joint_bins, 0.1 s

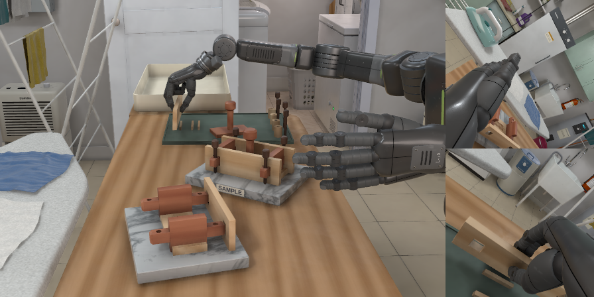R joints 80 78 -62 64 84 -49 -2, 557 -659 71, 18 -5 -98, 95 -23 19, 7, tips 15 35 124, 23 57 125, 6 57 125, -10 40 61, -21 39 55. L joints 34 38 13 134 65 -65 103, 466 202 284, 35 -93 6, -93 -34 14, 28, tips 55 -104 74, 26 -141 101, 5 -153 102, -17 -145 97, -40 -123 85. Torso joints 203. Base. Camera 806 837 506, -23 -91 -35, -97 25 0

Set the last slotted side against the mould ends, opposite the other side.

134 125 130 134 121 118 136 0 128 128 128 128 128 128 128 128 128 128 128 128 128 128 128 133 131 122 129 125 125 130 75 128 128 128 128 128 128 128 128 128 128 128 128 128 128 128 128 128 128 128
